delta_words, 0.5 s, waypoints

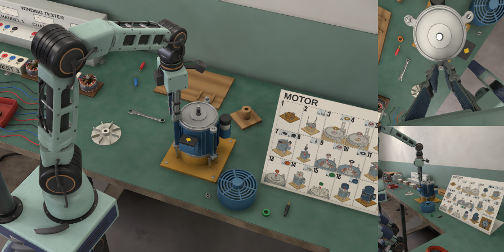R -67 1152 1150, 0 100 0, 34 0 -94, 16. Camera 1358, -2 73 69, 100 2 0

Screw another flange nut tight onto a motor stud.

R down 1 near 1 ccw 64
